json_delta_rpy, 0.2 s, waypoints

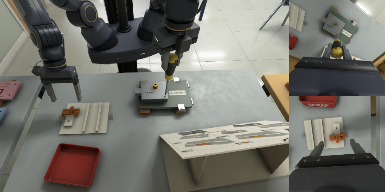R 449 -323 82, 40 -10 -91, -26 -97 0, 88. L 540 48 238, -3 -1 -100, -18 98 0, 33. Base. Camera 870 -126 582, -56 15 -82, 28 96 -2

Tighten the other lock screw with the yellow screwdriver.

{"right": {"position": {"x": 0.2, "y": 0.2, "z": -0.1}}, "left": {"position": {"x": -0.9, "y": 0.6, "z": -0.2}, "rotation": {"roll": 0.0, "pitch": 0.1, "yaw": 31.1}, "grip": 0.21}, "base": {"forward": 0.1, "left": -0.2, "turn_left": 0.0}}
